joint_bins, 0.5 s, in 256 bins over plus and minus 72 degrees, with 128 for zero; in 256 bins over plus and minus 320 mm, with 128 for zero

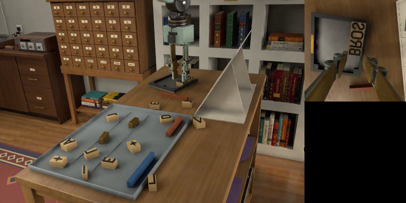R joints 39 66 58 0 55 -20, 827 -648 65, 0 0 -100, -33 -94 0, 47. Torso joints 221. Camera -442 -1117 533, 82 40 -41, 42 -91 -6

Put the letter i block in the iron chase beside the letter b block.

137 112 166 128 107 129 84 128
